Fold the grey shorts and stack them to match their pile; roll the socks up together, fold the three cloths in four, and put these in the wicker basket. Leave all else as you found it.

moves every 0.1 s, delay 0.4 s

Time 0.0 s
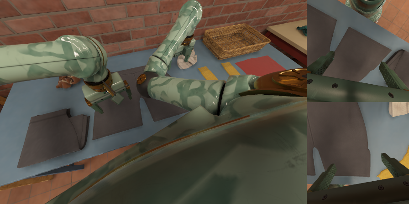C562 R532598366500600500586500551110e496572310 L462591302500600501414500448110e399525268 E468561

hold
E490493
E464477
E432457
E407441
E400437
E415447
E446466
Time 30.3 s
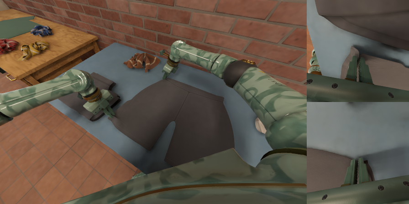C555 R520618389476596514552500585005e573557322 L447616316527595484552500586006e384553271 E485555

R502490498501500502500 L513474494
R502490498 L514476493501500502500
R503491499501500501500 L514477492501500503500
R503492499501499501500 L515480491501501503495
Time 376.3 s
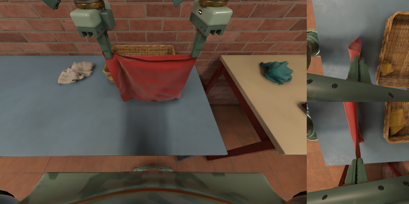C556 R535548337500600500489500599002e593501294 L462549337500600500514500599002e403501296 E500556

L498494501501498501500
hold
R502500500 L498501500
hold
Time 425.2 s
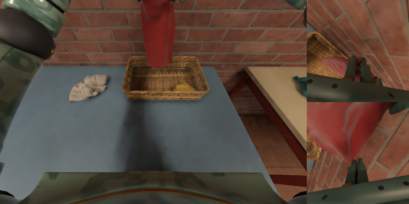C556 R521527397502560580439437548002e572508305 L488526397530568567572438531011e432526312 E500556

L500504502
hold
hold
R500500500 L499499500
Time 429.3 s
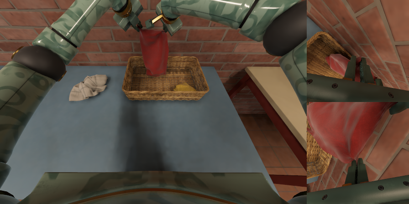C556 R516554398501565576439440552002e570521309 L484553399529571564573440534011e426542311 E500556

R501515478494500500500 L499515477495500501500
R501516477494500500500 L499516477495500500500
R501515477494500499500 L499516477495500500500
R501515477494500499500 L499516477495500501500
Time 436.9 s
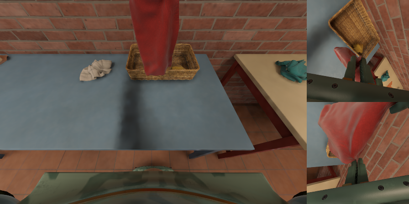C556 R515514358501574567439447559002e579491294 L483513359530583548573448545012e416513306 E500556

hold
hold
hold
hold
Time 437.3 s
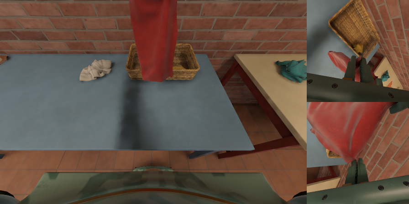C556 R515514358500574567440447559002e579491293 L483514359530583547573448545012e416513306 E500556

hold
hold
hold
hold
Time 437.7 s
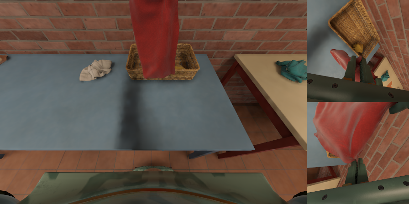C556 R515514358500574567440447559002e579491293 L483514359530583547572448545012e416513306 E500556

hold
hold
hold
hold
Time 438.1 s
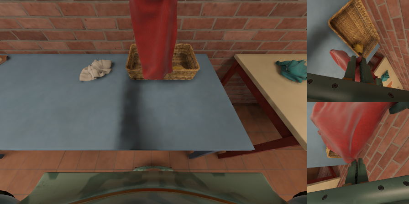C556 R515514358500574567440447559002e579491293 L483514359530583547572448545012e416513306 E500556

hold
hold
hold
hold
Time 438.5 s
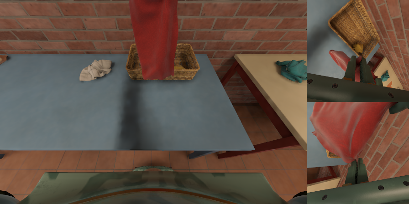C556 R515514358500574567440447559002e579491293 L483514359530583547572448545012e416513306 E500556

hold
hold
hold
hold
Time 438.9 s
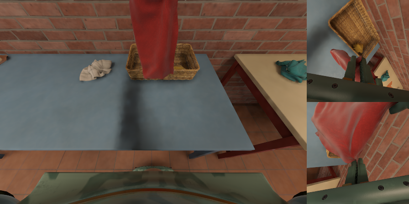C556 R515514358500574567440447559002e579491293 L483514359530583547572448545012e416513306 E500556

hold
hold
hold
hold
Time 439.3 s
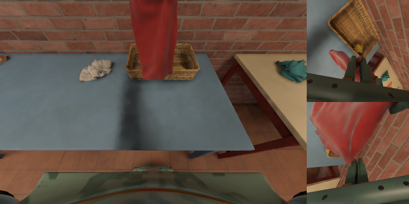C556 R515514358500574567440447559002e579491293 L483514359530583547572448545012e416513306 E500556

hold
hold
hold
hold
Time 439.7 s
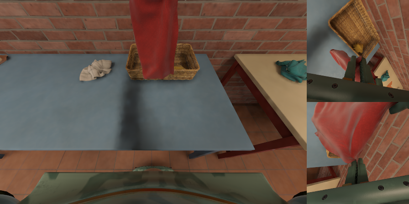C556 R515514358500574567440447559002e579491293 L483514359530583547572448545012e416513306 E500556

hold
hold
hold
hold
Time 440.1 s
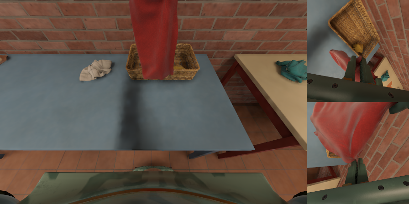C556 R515514358500574567440447559002e579491293 L483514359530583547572448545012e416513306 E500556

hold
hold
hold
hold
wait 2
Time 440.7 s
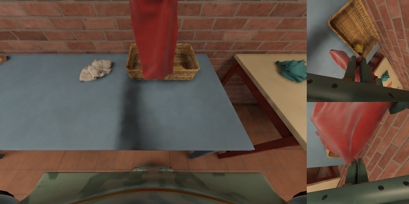C556 R515514358500574567440447559002e579491293 L483514359530583547572448545012e416513306 E500556

R499510509 L498510509501500500500
R498521519 L497521518502500500500
R498527523 L496527522502499501500
R498526521 L496526520502499501500
R499526515 L498525515502499500500
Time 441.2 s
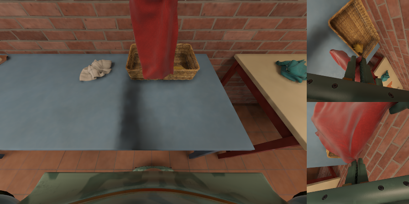C556 R515514359500574567440447559002e579491294 L483514359530583547572448545011e416513306 E500556

R500526512 L498525512502499500500
R500527510 L498527510
R501528508 L499529508
R501528506 L500529505
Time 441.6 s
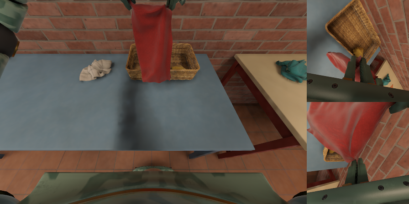C556 R514527368501575567440447560002e577499300 L482527369530582550572447544012e416524309 E500556

R501527504 L499527504
R501526503 L499525503
R501523500 L499523500
R501520491497500499500 L499520491498500501500
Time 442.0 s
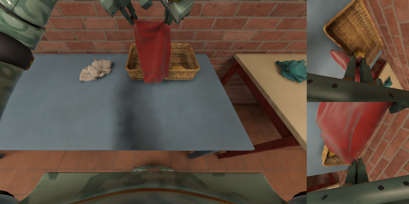C556 R514538372501574567439447559002e578505302 L482538372529581550572446544012e415530309 E500556

R501516480495500499500 L499516480496500501500
R501514470493500499500 L499514470494500500500
R501512466493500500500 L499513465494500500500
R501512466492500500500 L499512467493500501500
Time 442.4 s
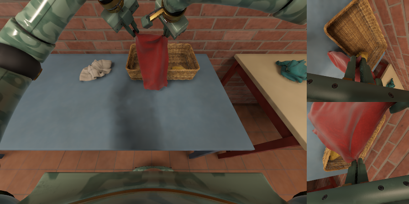C556 R514549372501575566439447560002e579510304 L482548373529581550572447544012e413538309 E500556

R502511470492500499500 L499511470493500501500
R502511472492501499500 L500511472493500501500
R501511472493501499500 L499511472493500501500
R501511473493500499500 L499510473493500500500
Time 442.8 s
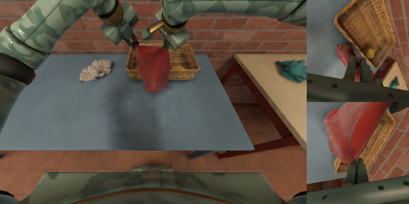C556 R514555360500581559439453564002e581510303 L481555360529585544572450548012e408540307 E500556

R501510474492500500500 L499510474493500500500
R501510474492500500500 L499511474493500501500e494503497
R501511474492500499500 L499511474493500501500
R502512474492500499500 L499511474492500500500
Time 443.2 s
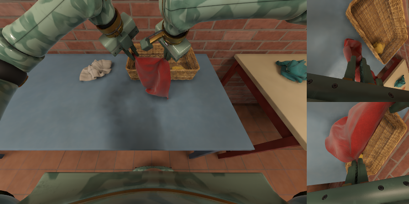C556 R514560348501586551439460569002e583509302 L481560349529589536572455553012e404540305 E500556

R501513474491500499500 L499512474492500500500
R501514474490500499500 L499514474492500501500
R501514474490500499500 L499514474491500501500
R502514475490500500500 L499514475491500501500
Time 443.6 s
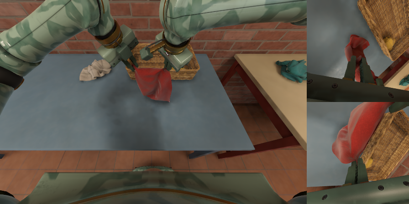C556 R514566336500592539439469573002e584508301 L481565336529592525572462558012e400541303 E500556

R502514475490500500500 L499514475492500501500
R501514475490500499500 L499514475492500500500
R501514474490500499500 L499514475491500500500
R501514474491500499500 L498514474491500501500
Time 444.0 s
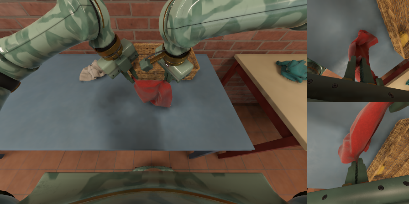C556 R513571327500596528439478576002e584509302 L481571327529595515572468561012e399542302 E500556

R502514474492500499500 L499513474491500501500
R502513474492500499500 L499513474490501501500
R501513473491500499500 L499513474490501500500
R501513474491500499500 L499513474490500500500
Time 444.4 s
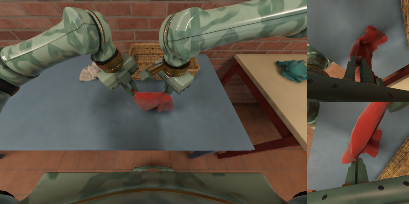C556 R513578315500599513439490579002e585512302 L481578315529596502572477565012e397545300 E500556

R501512475493500500500 L499511476491500501500
R501508484495500500500 L499507485e500507498
L499502494498500501500
R501500499
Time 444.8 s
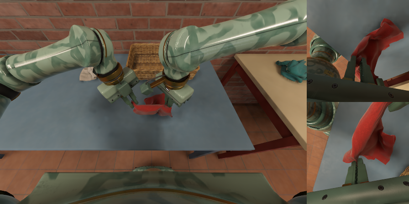C556 R513584304500600501440499580002e584515304 L481584304529595488572486568012e395548299 E500556

R501500499500499499500
hold
hold
hold
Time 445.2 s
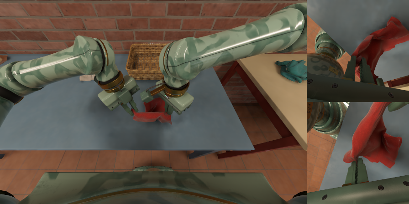C556 R513586300499600496440502580002e584516304 L481586301528595484572490568012e395550299 E500556

R501491510503500499500 L499491510504501500500
R501482521507500499500 L499482521508501500500
R501477525508499500500 L499477525509500501500
R501476525508499500500 L499476525510500501500
R501475525508500499500 L499475526510500500500
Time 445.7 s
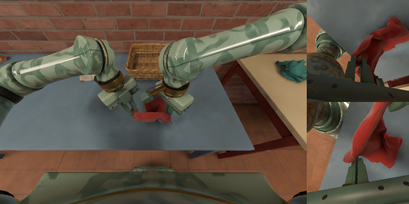C556 R513586301500600497440502580002e584516304 L481586301528595484572490568012e395550299 E500556

R501475525508500499500 L498474526510500500500
R501474526509500499500 L498473525509500501500
R501473526510500499500 L499472525509500501500
R501472526510500499500 L499471526509500501500
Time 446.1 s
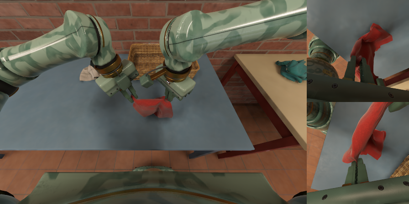C556 R513576311499600508439493579002e585511302 L481576312529596497573480566012e396544300 E500556

R501471525510500500500 L499471526509500500500
R501470526510500500500 L499469526509500500500
R501469525510500499500 L499469525509500500500
R501469524510500499500 L499469524509500501500
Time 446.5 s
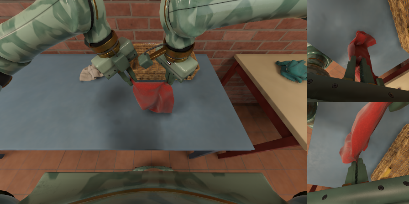C556 R513565322500598521440483578002e584505300 L481565322529595509573472563012e398537302 E500556

R500469523510500499500 L499468523509500501500e509487504
R501469522509499499500 L499468522508500500500
R501468522509500500500 L499468522507500500500
R500468521509500500500 L499468520507499501500
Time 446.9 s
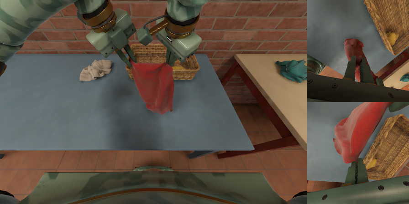C556 R514553333500594534440473575002e584501298 L481552333529593521572464559012e401531303 E500556

R501468520509500499500 L499467519507499501500
R501467519509500499500 L499467519507500500500
R500469517508500500500 L499470517507500500500
R500480511505500500500 L499480511
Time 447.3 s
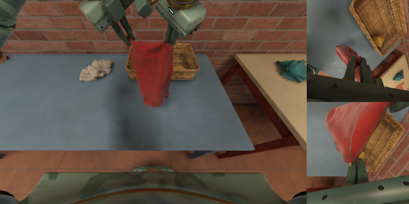C556 R514540342500589546440464571002e583497296 L481539343529591530573459555012e405525305 E500556

R501491504 L499491504
hold
hold
hold
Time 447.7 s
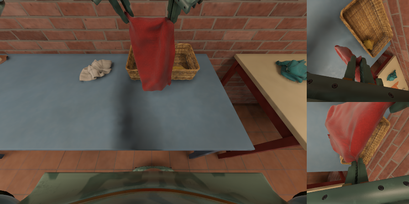C556 R514527350500584555439457567002e581493295 L481527350529588538572454551012e409519305 E500556

hold
hold
hold
hold
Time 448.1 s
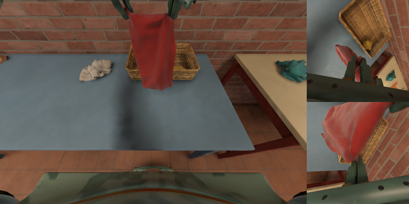C556 R514526350500583556439456566002e580493295 L481526350529588539572453551012e410518305 E500556

hold
hold
hold
hold
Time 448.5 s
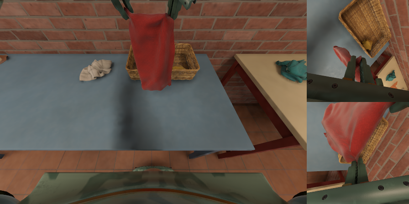C556 R514526350500583556439456566002e580493295 L481526350529588539572453551012e409518305 E500556

hold
hold
hold
hold
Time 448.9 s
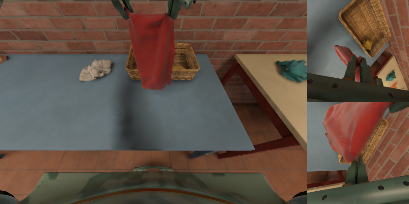C556 R514526350500583556439456566002e580493295 L481526350529588539572453551012e409518305 E500556

hold
hold
hold
hold
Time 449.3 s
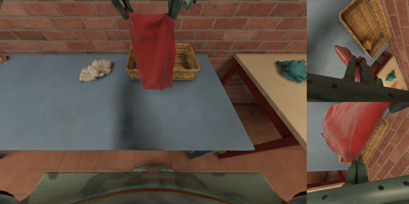C556 R514526350500583556439456566002e580493295 L481526350529588539572453551012e409518305 E500556

hold
hold
hold
hold
